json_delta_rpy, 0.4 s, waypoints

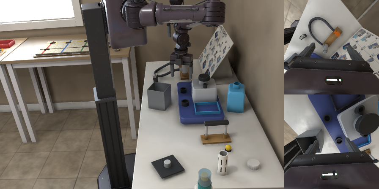R 303 -75 183, 0 0 -100, 79 -61 0, 89. L 421 373 269, 1 0 -100, 94 34 1, 110. Base. Camera -127 -1430 872, 13 86 -49, 98 -20 -8

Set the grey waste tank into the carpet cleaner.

{"right": {"position": {"x": -1.1, "y": 0.3, "z": -1.6}, "rotation": {"roll": 0.0, "pitch": 0.0, "yaw": 0.2}, "grip": 1.00}, "left": {"position": {"x": 0.2, "y": -0.1, "z": -0.1}}, "base": {"forward": 0.0, "left": -0.1, "turn_left": 0.0}}
